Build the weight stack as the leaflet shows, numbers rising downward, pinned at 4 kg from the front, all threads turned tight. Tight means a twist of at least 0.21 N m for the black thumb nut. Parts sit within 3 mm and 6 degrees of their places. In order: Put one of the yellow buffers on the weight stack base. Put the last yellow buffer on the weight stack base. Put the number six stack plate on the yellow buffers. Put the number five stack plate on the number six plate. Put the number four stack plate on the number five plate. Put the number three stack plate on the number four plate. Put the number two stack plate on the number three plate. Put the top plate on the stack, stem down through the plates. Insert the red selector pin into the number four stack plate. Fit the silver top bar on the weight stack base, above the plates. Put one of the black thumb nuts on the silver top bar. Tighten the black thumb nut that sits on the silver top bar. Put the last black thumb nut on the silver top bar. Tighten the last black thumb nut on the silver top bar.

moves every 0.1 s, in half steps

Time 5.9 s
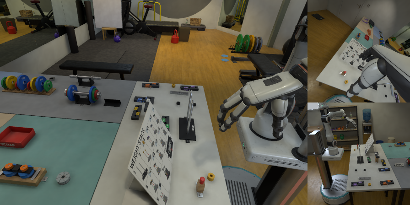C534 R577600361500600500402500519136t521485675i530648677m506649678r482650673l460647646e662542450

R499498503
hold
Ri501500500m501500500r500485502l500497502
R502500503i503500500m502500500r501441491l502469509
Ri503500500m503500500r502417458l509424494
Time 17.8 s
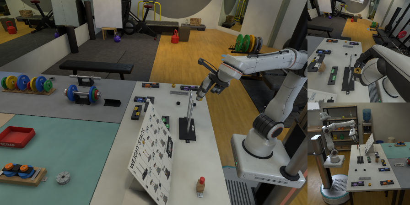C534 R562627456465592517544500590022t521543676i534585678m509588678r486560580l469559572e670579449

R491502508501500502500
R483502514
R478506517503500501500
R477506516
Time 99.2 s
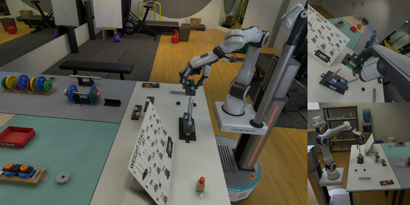C534 R557623475493600503401493511044t531557675i539622680m508622678r486553584l470554577e665578550

hold
hold
R507496501
R514500501
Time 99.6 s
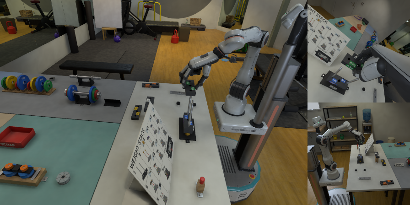C534 R558624475493600503401493511044t531557675i539622680m508622678r486553584l470554577e665578550

R519506501
R519512501500498500500
R516516500
R510516501
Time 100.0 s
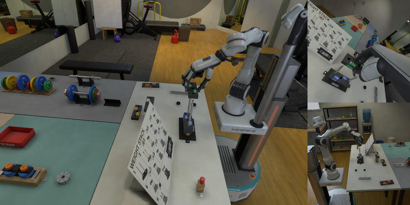C534 R561628474494600503401493510044t531557675i539622680m508622678r486553584l470554577e666579552

R505514501
R504514502
R504514502
R502514503
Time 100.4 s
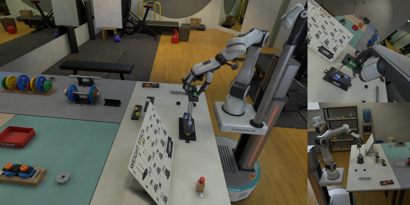C534 R562632474494600503401494510044t531557675i539622680m508622678r486553584l470554577e667579553

R501514502
R501516502499500503500
R501518502
R502516503
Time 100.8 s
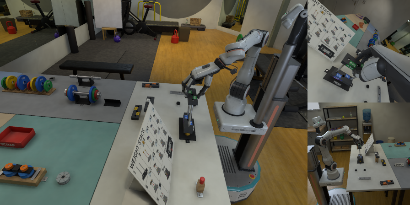C534 R562638474494600503401493510044t531557675i539622680m508622678r486553584l470554577e667579553

R502506503
hold
hold
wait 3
R500490504
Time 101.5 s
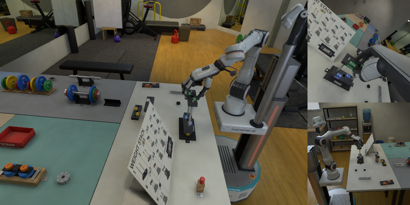C534 R562640474493600502401493510044t531557675i539622680m508622678r486553584l470554577e667579553

hold
hold
hold
R501502502
R501516502500500504500
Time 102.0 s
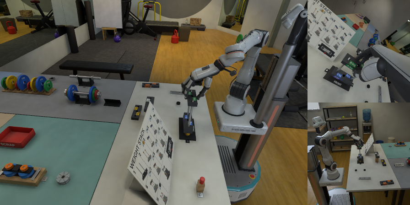C534 R562640474493600502401493510044t531557675i539622680m508622678r486553584l470554577e667579553

R503534501503500510500
R504544500506500515500
R504552500506500515500
R505556501504500511500
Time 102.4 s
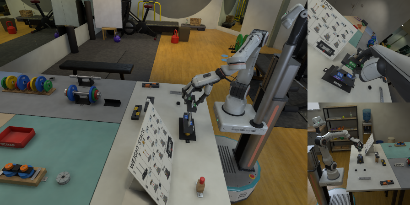C534 R562649474487599506401486510044t531556675i539621680m508621678r486553584l470554577e667579554

R502562503504500507500
R501572502
R499582503
R500584504r500501500
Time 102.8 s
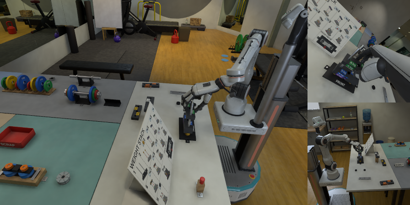C534 R562664474482598508402481510044t530557675i539621680m507622678r486553584l470554577e665579552

R500576504
R500560504
R502538503r499501499
R502520503
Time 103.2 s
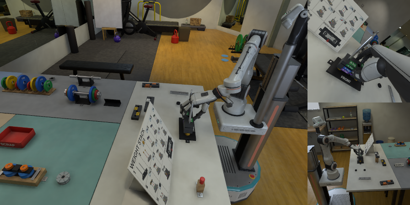C534 R562678474483598508402482509044t530556675i539621680m507622678r486554583l470554577e662578548

R500506504
hold
hold
R502500503t491498501i501508500m500517500r500500501
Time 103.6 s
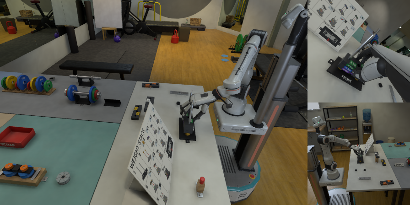C534 R562679474483598508402482510044t530557675i540622680m507622678r486554583l470554577e661578547

Rt489499500i501511499m501517500r501499501
Rt487500500i500513499m501517500
R499504503500500500500t492502498i500508499m501512499
Rt496505497i501503500m500503499r499501499
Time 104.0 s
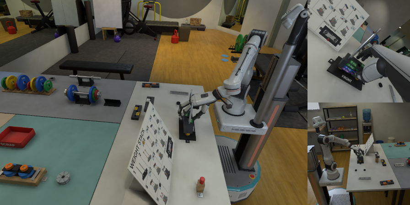C534 R563680474483598508402482510062t516556675i540635679m508644678r487553584l470554577e661578547

Rt500508496i501501500m500499500r499502499
Rt503511496m499496501r498502499
Rt505513495i501501500r498502499
R498498504t506515495i501501500m500499500
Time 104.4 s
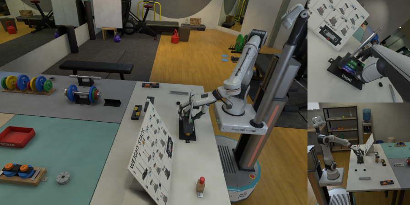C534 R563680474483598508402482510058t518559673i541636679m508640678r485554583l470554577e661578547

Rt507515495r499500499
Rt507516494i500501500r501499500
Rt507516494r502498500
Rt507515494r502498500
R496494500t508514494r502499500
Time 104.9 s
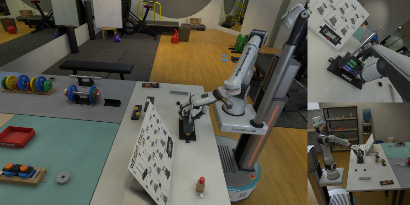C534 R563680475483598509402482510057t522561673i542638679m508640678r487552583l470554577e661578547

R497486499t508513495r501500500
R500472500r499502500
R500444500t504511496r498501500
R498418501t501509496
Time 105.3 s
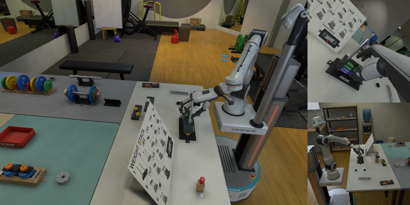C534 R563671474482598508402482510047t529571670i542638679m508640678r486553583l470554577e663578550

R500404500t498495502i497500500m499500500
R500394500t496488505i493501499
R498390501t497487505i492502499m498500500
R490396503501496497500t498491504i493502499
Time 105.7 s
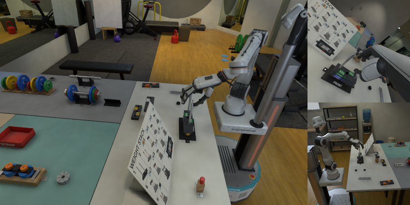C534 R563652474483598508402482510058t526560674i535639678m507640678r486553583l470554577e667579555

R463422507502486492500t499495503i495501500
R434452510504474486500t499497502
R421482511505468485500t499498501
R416496514504466486500
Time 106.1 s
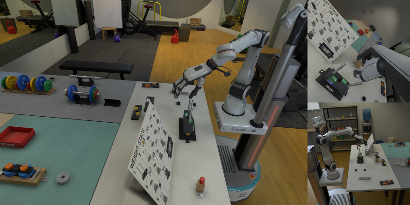C534 R552640476490599509401491492064t524555677i530640678m506640678r486553583l470554577e665578549

R416504518505466488500
R412506520506466490500
R416510523504466491500
R412512527505466493500
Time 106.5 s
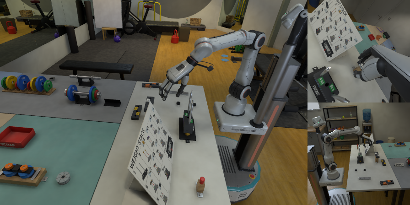C534 R531641480499599512407504463065t524554677i530640678m506640678r486553583l470554577e654578540

R413512529505466493500
R409514531505464493500
R410518535504464495500
R409520538504466495500
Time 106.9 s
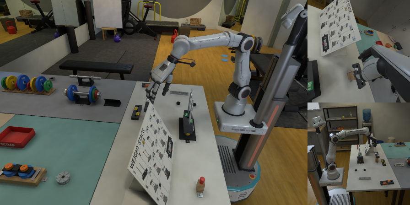C534 R512644487501599517421511439065t524554677i530640678m506640678r486553583l470554577e635581534

R410524540505466497500
R416528539505464497500
R423532539505464497500
R430538538505464497500
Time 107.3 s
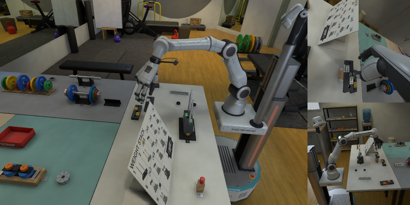C534 R493651495499598521441517421065t524554677i530640678m506640678r486553583l470554577e612591532

R440544536505464497500
R447548537505464497500
R454556536505464497500
R459562533507466496500
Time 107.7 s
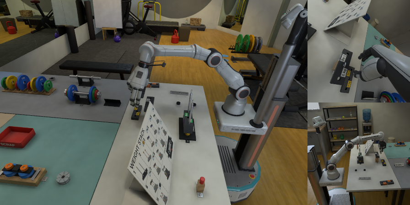C534 R481663503495597525466522408065t524554677i530640678m506640678r486553583l470554577e594605533

R467572528507470496500
R477576525505476497500
R488560516503484498500
R497536506
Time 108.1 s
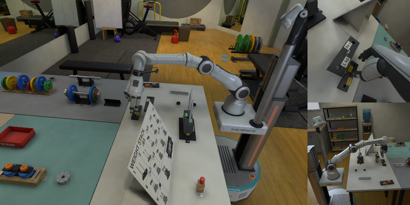C534 R476677507494596527482526405065t524554677i530640678m506640678r486553583l470554577e584618534

R501514502
R503502501
hold
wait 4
R503498501
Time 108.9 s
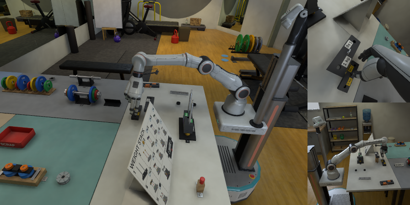C534 R476679507493596528482526405065t524554677i530640678m506640678r486553583l470554577e584618534

hold
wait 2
R503506501
R503518501500498500500
R502530499
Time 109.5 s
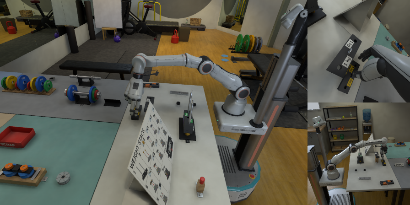C534 R476682506493596528482526405065t524554677i530640678m506640678r486553583l470554577e584618533

R500536500
R501534502
R503530501499500503500
R503524501
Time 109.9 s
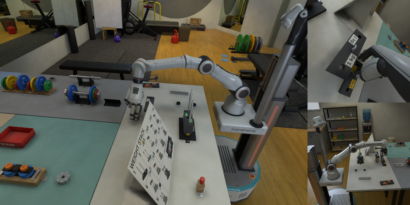C534 R476689506493596528482526405065t524554677i530640678m506640678r486553583l470554577e584618533

R503518501
R502510503
hold
hold
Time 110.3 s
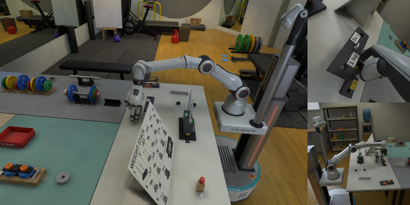C534 R476692506492596528482526405065t524554677i530640678m506640678r486553583l470554577e584617533

hold
R501498506500496500500
R499500514500494500500
R499500523499496498500
R502498529499496498500
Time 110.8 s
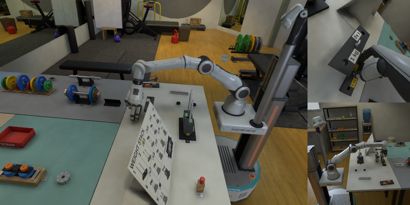C534 R475692508492596527485526405065t524554677i530640678m506640678r486553583l470554577e583618535

R504496535499498498500
R505498541501500497500i499497500
R505498550500500496500m499495501
R507498556500500496500i499495500m499493501
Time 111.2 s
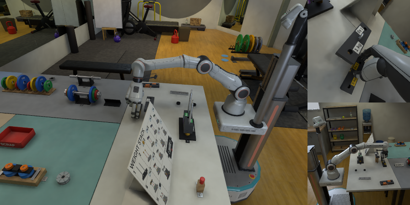C534 R476692515493596526487525404067t524554677i530642678m506642678r486553583l470554577e583619538

R509498560501502495500i499493501m499491501
R509500560i500492502m500491500
R509500560i501494502m501493500
R509498560i502496502m502496499
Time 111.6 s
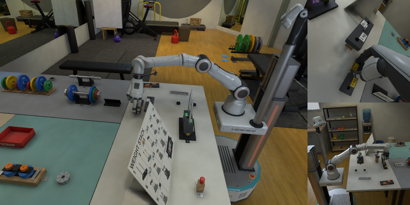C534 R477692528496596526487526404062t524554677i529637679m505636678r486553583l470554577e583619543

R508498551i502499501m502500499
R507498537i501503500m502504499
R505498520i500505499m500507500
Ri499504498m499506501
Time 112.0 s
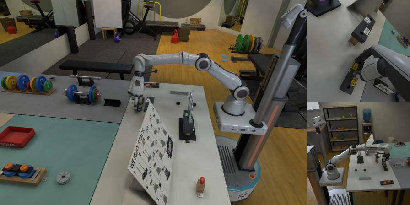C534 R478692536496596526487526404067t524554677i531642678m507642677r486553583l470554577e583618546

Ri497505498m497504502
Ri497504498m498499501
Ri499498500m500496500
Ri501495501m501496499
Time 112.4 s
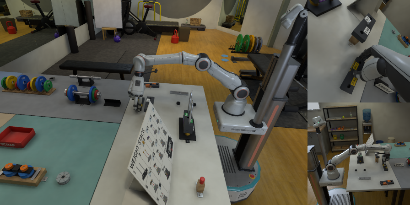C534 R478692536496596527487526404069t524554677i528645676m505643678r486553583l470554577e583618546

Rm501495499
R503498501i501497501m501494499
R503498501i501495502m501493500
Ri501494502m501493500
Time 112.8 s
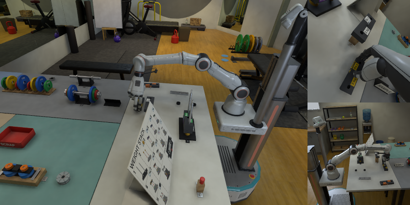C534 R478692536496596527487526404065t524554677i530641678m506640677r486553583l470554577e583618546

Ri501494502m500494501
Rm499497501
Ri501500500m498501501
Ri500503499m498505501
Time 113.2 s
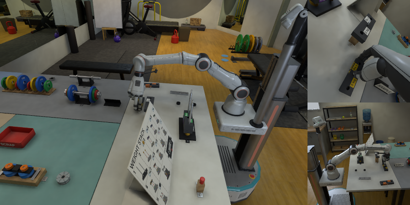C534 R478692536496596527487526404062t524554677i531637679m506637678r486553583l470554577e583618546

Ri499507497m498508500
Rm500504500
R502488496i499501499m501500499
R502474492i500498501m502497499
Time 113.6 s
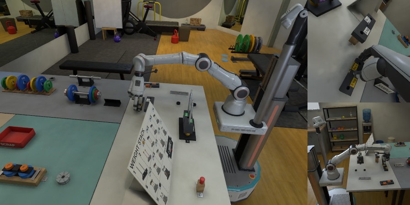C534 R478692536496596527487526404068t524554677i530643677m504643679r486553583l470554577e583618546

R502452492
R501438495
R502436503497512502500
R506446510492526502500
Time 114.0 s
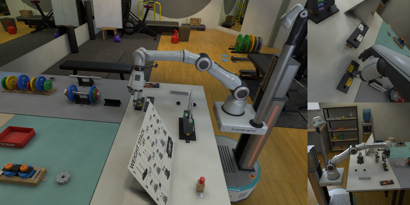C534 R478680535496596526484525405065t524554677i530641678m506640678r486553583l470554577e584617546

R508464514491532505500
R508484514492534507500
R508494514494534506500
R510496513494534506500
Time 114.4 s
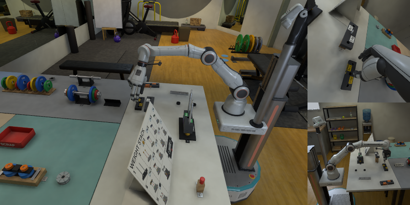C534 R480675537499598521459519411065t524554677i530641678m506640678r486553583l470554577e592607547

R510498513495534507500
R510500513493534508500
R510500510493532508500
R510500510495534507500
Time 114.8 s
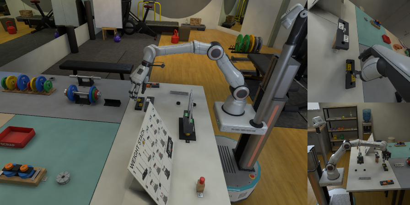C534 R481675540500599516436512424065t524554677i530641678m506640678r486553583l470554577e601598548

R510498510498534508500
R510500510498534508500
R509500508496534509500
R509500508496532509500
